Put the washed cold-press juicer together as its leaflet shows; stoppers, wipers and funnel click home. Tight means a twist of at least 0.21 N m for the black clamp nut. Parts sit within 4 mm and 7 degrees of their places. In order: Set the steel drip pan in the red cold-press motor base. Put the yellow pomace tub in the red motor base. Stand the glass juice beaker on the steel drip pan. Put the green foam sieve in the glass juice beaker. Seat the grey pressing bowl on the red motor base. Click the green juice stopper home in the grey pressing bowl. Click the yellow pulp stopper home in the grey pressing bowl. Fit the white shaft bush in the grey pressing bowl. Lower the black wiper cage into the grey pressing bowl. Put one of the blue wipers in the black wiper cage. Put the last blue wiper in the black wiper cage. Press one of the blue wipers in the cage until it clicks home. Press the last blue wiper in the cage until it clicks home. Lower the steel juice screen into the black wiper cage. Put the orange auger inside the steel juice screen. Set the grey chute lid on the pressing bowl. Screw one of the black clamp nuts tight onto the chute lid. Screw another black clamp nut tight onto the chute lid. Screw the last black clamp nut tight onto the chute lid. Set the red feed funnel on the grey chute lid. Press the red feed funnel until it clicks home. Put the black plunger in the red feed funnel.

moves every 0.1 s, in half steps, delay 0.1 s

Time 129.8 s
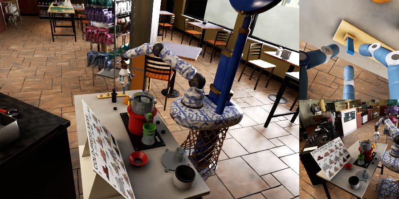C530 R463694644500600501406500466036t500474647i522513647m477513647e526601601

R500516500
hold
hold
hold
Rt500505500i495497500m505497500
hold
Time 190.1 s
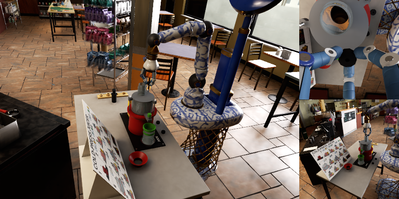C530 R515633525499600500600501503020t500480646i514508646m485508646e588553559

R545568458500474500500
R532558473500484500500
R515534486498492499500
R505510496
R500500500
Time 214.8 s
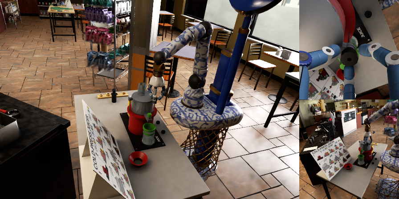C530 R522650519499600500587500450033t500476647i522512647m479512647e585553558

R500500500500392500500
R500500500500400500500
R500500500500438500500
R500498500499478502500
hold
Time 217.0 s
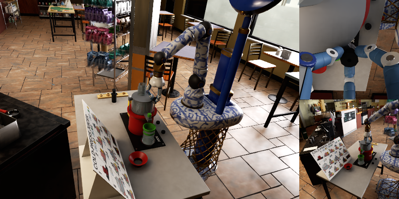C530 R522651519499600500597501476021t500482647i517509647m484510646e585553558

R500498500498606499500
R500498500498606499500t500513494
R500498500500606500500
R500498500500606500500
R500498500500606500500
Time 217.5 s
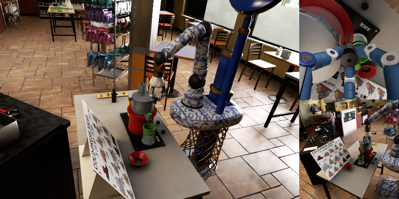C530 R523651519499600499522500402021t500482647i517509647m484510646e585553558

R498498499500606500500i482493491
R498498499498608499500
R498498499498606499500
R498498499500606500500
R498498499500606500500
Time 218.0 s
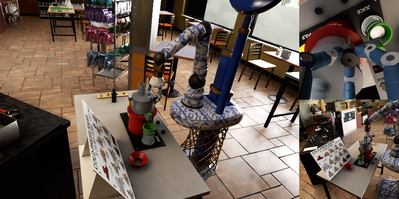C530 R523651519499600500429499429021t500482647i517509647m484510646e585553558

R498498499500606500500
R498498499500608500500
R499498502500606500500m516488491
R499498502499606502500
R499498502499606502500
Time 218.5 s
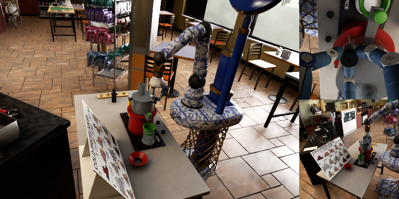C530 R523651519499600500403499522021t500482647i516509647m484509647e585553558

R499498502500606500500
R499498502500608500500
R499498502500608500500
R499498502500606500500
R500498500500606500500
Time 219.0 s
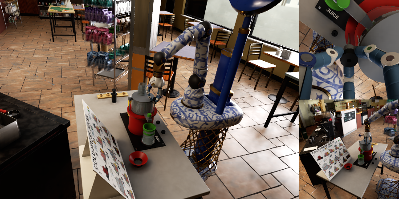C530 R522651519499600500458500591021t500482647i516509647m483509647e585553558

R500498500500608500500
R502498501500608500500
R502498501500606500500
R500498500500598500500
R500498500500562500500
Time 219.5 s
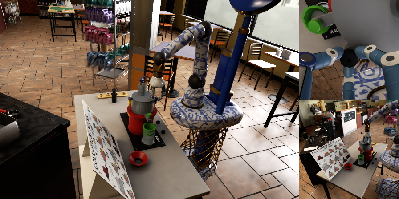C530 R522651519500600499561501579021t500482647i516509647m483509647e585553558

hold
Rt500511495i485494492m515491491
Rt500509496i487496494m512492493
hold
Ri487495494
Rm513491493
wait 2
Rt500505498i494497497m507496497
R503496500500490500500t500501500i499500500m501500500
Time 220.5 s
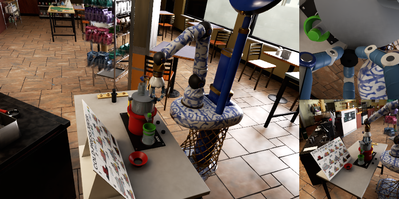C530 R522651519499600499568501574021t500482647i516510647m483509647e585553558

R503496500500452500500t500499500i501500500m499500500
R502498501500414500500t500499500i501501500m498501500
R500498500500396500500t500498499i501501499
R500498500500394500500t500498499i502501499m498502499
R500500500500392500500t500496500i503501500m497502500
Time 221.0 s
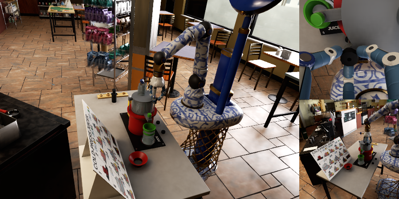C530 R523650519499600499520501598026t500479647i518511647m481510647e585553558

R500500500499392502500t500497500i503501500m498502500
R500500500499394502500
R499500502500394500500i501500500
R499500502500394500500
R500500500500392500500
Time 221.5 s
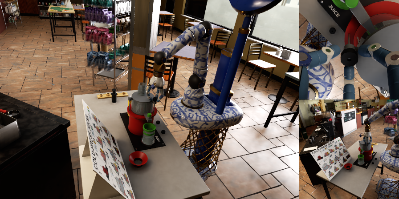C530 R523650519499600499427500568033t500476647i521513647m479512647e585553558

R502498501500392500500
R500500500500394500500
R500500500500394500500
R500500500502394501500
R500498500502394501500
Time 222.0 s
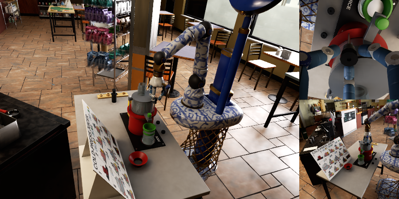C530 R523651519499600499404499473033t500476647i521512647m479512647e585553558

R500500500500394500500
R500500500500392500500
R500500500500392500500
R500500500500394500500
R500500500500394500500
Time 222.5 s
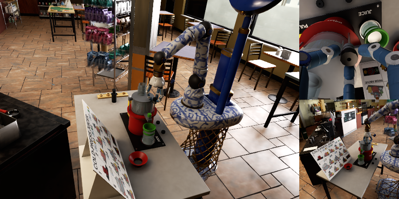C530 R523651519499600499482499402033t500476647i521512647m479512647e585553558

R500498500502392501500
R500498500502392501500
R500500500500392500500
R500500500500392500500
R500500500500392500500
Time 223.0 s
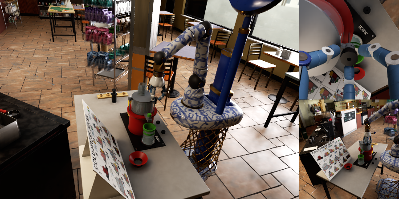C530 R523650519499600499568500426033t500476647i521512647m479512647e585553558

R500500500500394500500
R500500500500394500500
R500498500500400500500
R500498500500438500500
R500500500499478502500
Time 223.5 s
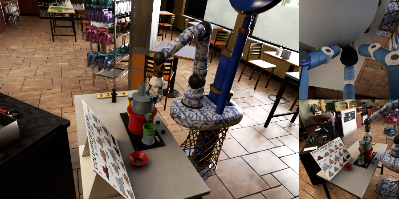C530 R523650519500600500599500517033t500476647i521512647m479512647e585553558

hold
hold
hold
hold
R499500502
R499502502
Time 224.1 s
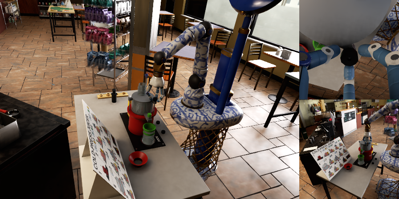C530 R522650519499600499596501526033t500476647i521512647m479512647e585553558

hold
hold
hold
R500498500500502500500t500505500i495497500m505497500
R500498500500504500500
R500500500500504500500t500505500m505497500
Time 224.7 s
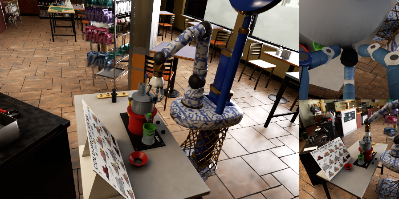C530 R522651519499600499597501525028t500478647i519511647m481511647e585553558

R500500500500506500500i495497500m505497500
R500500500500508500500t500506497i492495496m508495496
R500500500500514500500t500518491i477487486m523487486
R500500500501550498500t500528483i466481473m534480472
R500500500500588500500t500530481i464481469m536479469
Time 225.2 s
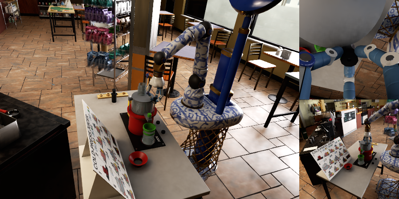C530 R522651519499600499599501513021t500482646i517508646m484510647e585553558

R500498500500602500500t500528482i464482470m535478470
R502498501500606500500i463484471
R500498500500606500500m533477470
R500498500500606500500
R500498500500606500500
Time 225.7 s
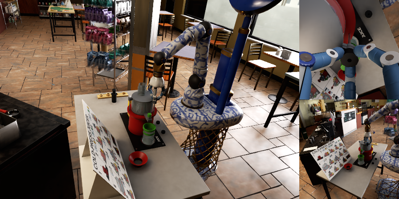C530 R522651519499600500558500419019t500483645i517507646m486511646e585553558

R500498500500606500500
R500498500500606500500t500527483i462485471m533476470
R500498500500606500500
R498498499498608499500
R498498499498608499500
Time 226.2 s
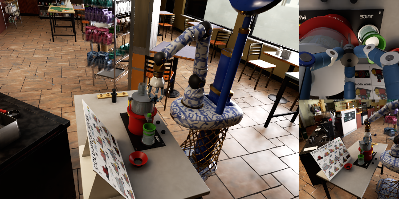C530 R523651519499600500472499404019t500483645i516507646m485510646e585553558

R498498499500608500500
R498498499500606500500i462486471
R497498500500606500500
R499498502500606500500
R499498502500606500500
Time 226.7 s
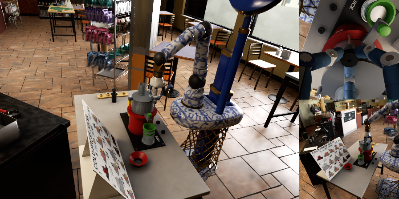C530 R523651519499600500401499483019t500483645i516507646m485510646e585553558

R499498502500608500500
R499498502500608500500
R499498502500606500500
R499498502500606500500
R499498502500608500500
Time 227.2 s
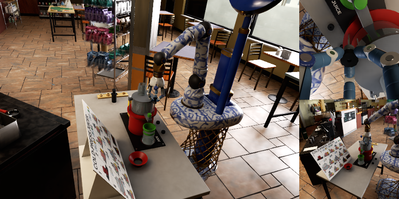C530 R523651518499600500434500575019t500483645i516507646m485510646e585553558

R499498502500608500500i462487471m533476470
R500498503500598500500
R500498503499562502500
hold
R500498503500504500500
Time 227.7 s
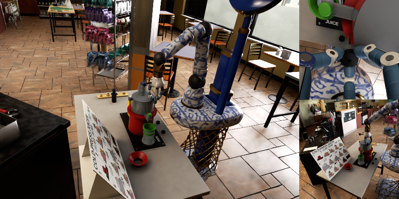C530 R522651519499600499496501600019t500483645i516508646m485510646e585553558

hold
R500498503500506500500i461488471m533475470
R500498503500536500500
R502498501500570500500
R502498501500584500500
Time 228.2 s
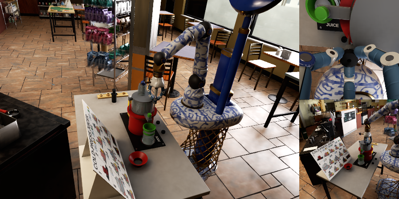C530 R522651519499600499523501597019t500483645i516508646m485510646e585553558

R502498501500580500500
R502498501500550500500
R502496501500520500500
hold
Ri460489470m532474469
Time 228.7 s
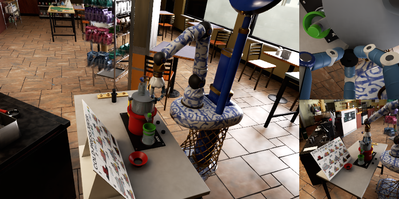C530 R522651519499600499558501581019t500483645i516507646m485510646e585553558

R502498501500502500500
R502498501500514500500
R502496501500524500500
R502496501500520500500
hold
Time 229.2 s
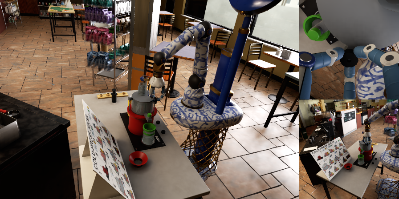C530 R522651519499600499567501575019t500483645i516507646m485510646e585553558

Rt501526484i460490470m532473469
hold
hold
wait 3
R502498501500498500500t500514493i477493487m519486487
R502498501500490500500t500501500i499500500m501500500
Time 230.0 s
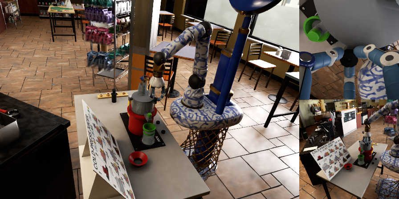C530 R522651519499600499568501574019t500483645i516507646m484510646e585553558

R503496500500454500500t500499500i501500500m499500500
R503496500500414500500t500499500i501501500m499500500
R502498501500396500500t500499499i501501499m499501499
R500500500500392500500t500499499i501501499m499502499
R500500500500392500500t500498499i502500499m498502499
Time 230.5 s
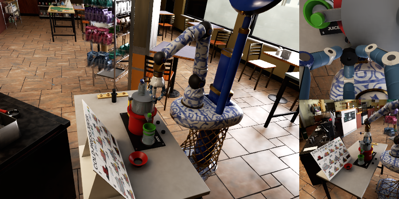C530 R523651519499600499519501598025t500480646i518510647m482510647e585553558

R500500500500392500500m498501500
R500500500500392500500i501500500
R500500500500392500500t500500501i501501501
R500500500500392500500t500499501i501502501m499500501
R500498500500394500500
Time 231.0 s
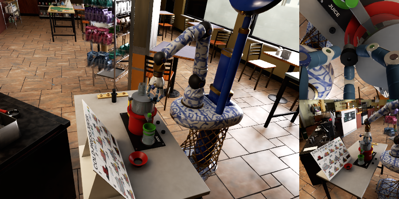C530 R523651519499600500420499559029t500478646i520510646m480512646e585553558

R500498500500392500500
R500500500500392500500t500499501i501501500
R500500500500392500500
R500500500500402500500t500499500
R500500500500440500500
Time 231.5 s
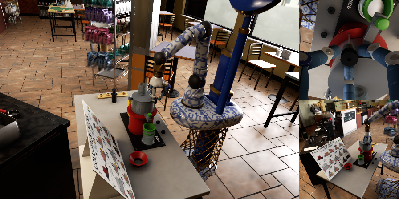C530 R523651519499600499404499472032t500476647i521512646m479512647e585553558

R500500500500478500500
hold
hold
Rt500502500i498499500m503498500
Rt500504500i496498500m505497500
Rt500504500i496498500
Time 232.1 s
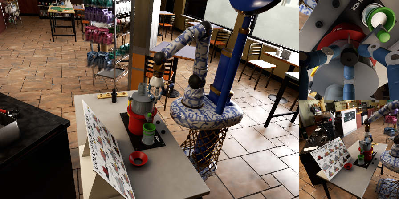C530 R523651519499600499415499447030t500477646i521511646m480511647e585553558

Rt500504500i496498500m505497499
Rt500504500i496498500m501500499
Rt500501500i499500500m503499499
Rt500511495i485492492m517490491
Rt500520489i474485483m528483482
Rt500521488i473484481m529483480
Ri474485482
hold
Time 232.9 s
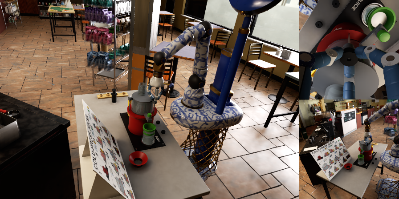C530 R522651519499600499415499447020t500482646i515509646m485510646e585553558

Rm527483481
hold
R500498500500504500500
R500498500500524500500
R500498500500544500500
R500498500500554500500t500523487i471484479m529481478
R501498498500552500500t500525484i466484474m531478474
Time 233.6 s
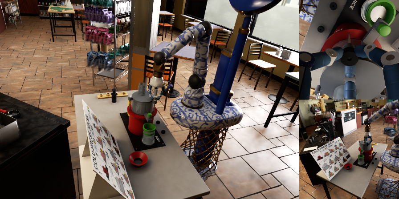C530 R522651519499600499406499467020t500482646i518507646m486510646e585553558

R502498497500532500500t500528482i461484470m531476471
R501498496500512500500i460486469m529475472
Rt500527483i459487471m528475473
Ri459488470
Rt500521488i468487479m523480481
